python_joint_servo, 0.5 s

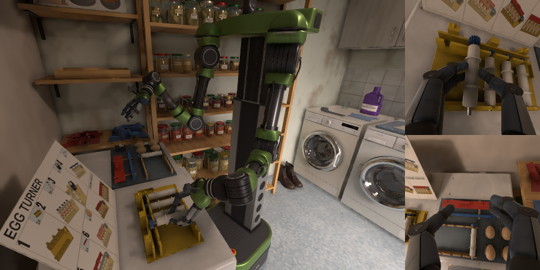R joints 23 5 138 50 -102 90, 530 -300 1109, 69 -12 -71, -17 -99 0, 65, tips 0 -42 145, 12 40 147, -12 40 147. L joints 19 8 92 69 -94 52, 614 213 911, 63 -37 -68, -28 -93 24, 16, tips 0 17 144, 12 -16 146, -12 -16 146. Torso joints 644. Base. Camera 879 626 1388, -63 -68 -37, -74 67 2
right.servo_j([0.409, 0.090, 2.412, 0.875, -1.786, 1.564])
right.gripper.move(0.065)
right.move_thumb(0.000, -0.042, 0.145)
right.move_index(0.012, 0.040, 0.147)
right.move_middle(-0.012, 0.040, 0.147)
left.servo_j([0.331, 0.145, 1.609, 1.206, -1.637, 0.901])
left.gripper.move(0.016)
left.move_thumb(0.000, 0.017, 0.144)
left.move_index(0.012, -0.016, 0.146)
left.move_middle(-0.012, -0.016, 0.146)
torso.move(0.644)
base.move(0.000, 0.000, 0.000)

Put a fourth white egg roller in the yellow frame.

right.move_thumb(0.000, -0.042, 0.146)
left.servo_j([0.331, 0.143, 1.571, 1.204, -1.621, 0.863])
left.gripper.move(0.001)
left.move_thumb(0.000, 0.004, 0.139)
left.move_index(0.012, -0.005, 0.142)
left.move_middle(-0.012, -0.005, 0.142)
